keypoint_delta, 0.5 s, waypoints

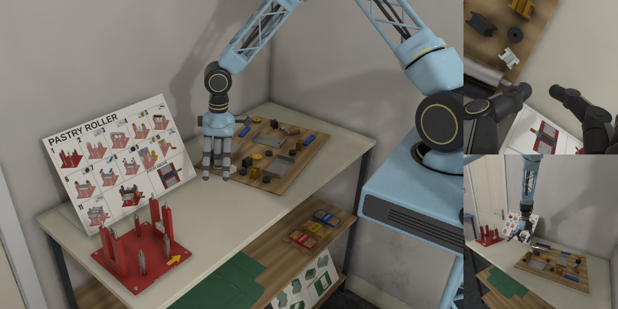R -44 762 1212, 0 100 -3, -6 -3 -100, 25, tips 0 -25 176, 30 125 157, 0 23 178, -30 125 157. Camera 1707, 0 52 85, 100 1 0

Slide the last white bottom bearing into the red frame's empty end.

R523521548472498501532500509t500499500i500499501m500500500r500499501
